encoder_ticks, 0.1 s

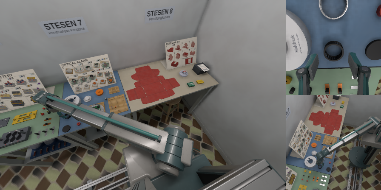R joints -48 86 187 183 0 -87 139, 601 616 60, 0 -1 -100, -100 0 0, 60. Torso joints 630. Base. Camera 24 144 830, 55 -21 -81, -35 -94 0
1498,3031,187,183,2044,1061,3624,60,630,0,0,2048

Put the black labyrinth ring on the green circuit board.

1497,3029,187,184,2046,1067,3625,60,630,0,0,2048
